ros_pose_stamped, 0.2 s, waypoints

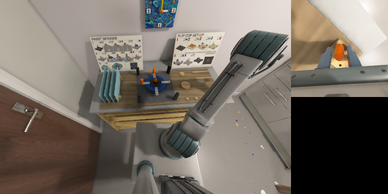R 445 -402 50, 0 0 -100, -57 -82 0, 35. Base. Camera -9 153 660, 51 3 -86, 5 -100 0
pose: {position: {x: 0.4454, y: -0.4017, z: 0.0496}, orientation: {x: 0.954, y: -0.299, z: 0.000, w: 0.000}}
gripper: {position: 0.0348}
base: {forward: 0.0000, left: 0.0000, turn_left: 0.000}

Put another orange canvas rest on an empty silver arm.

pose: {position: {x: 0.4455, y: -0.4018, z: 0.0495}, orientation: {x: 0.954, y: -0.299, z: 0.000, w: 0.001}}
gripper: {position: 0.0099}
